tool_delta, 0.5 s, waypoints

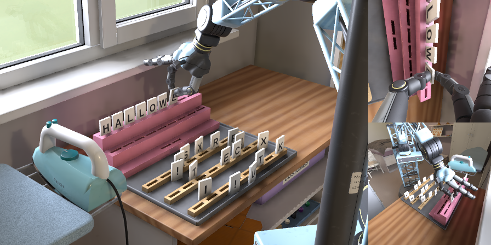R -11 664 1591, -39 88 27, -66 -47 59, 1, tips 0 -8 174, 30 127 155, 0 17 180, -30 127 155. Camera 823, 1 44 90, 100 -2 0

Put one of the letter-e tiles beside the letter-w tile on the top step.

R503503508511495498499t500510495i500501499m500489496r500501499
